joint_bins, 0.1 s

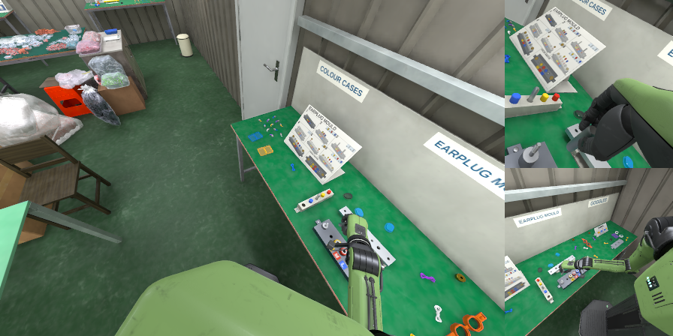R joints -15 14 109 -38 16, 458 -237 141, 33 -3 -94, 94 -9 33, 8, tips 15 36 124, 24 59 125, 6 59 125, -10 43 55. Torso joints 886. Base. Camera 116 29 832, 54 23 -81, 39 -92 0

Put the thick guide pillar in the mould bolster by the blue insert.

119 137 132 131 138 0 128 128 128 128 128 128 128 128 128 128 128 128 128 128 128 128
